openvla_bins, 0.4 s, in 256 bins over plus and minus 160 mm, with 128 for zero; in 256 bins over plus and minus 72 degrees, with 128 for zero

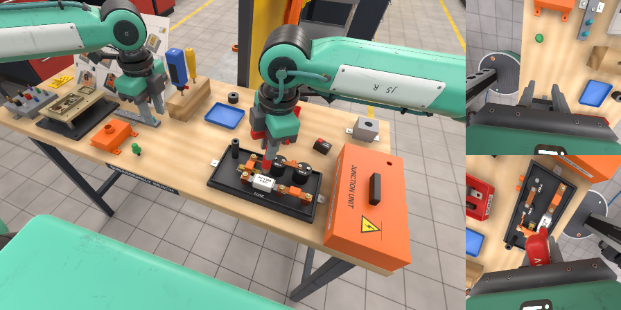R 78 -12 496, 0 64 77, 24 75 -62, 21. L -197 -102 568, 0 64 77, 39 -71 59, 34. Base. Camera 542, 0 -64 -77

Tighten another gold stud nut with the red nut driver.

114 123 129 128 72 60 0 128 128 128 128 128 128 79 128 128 128
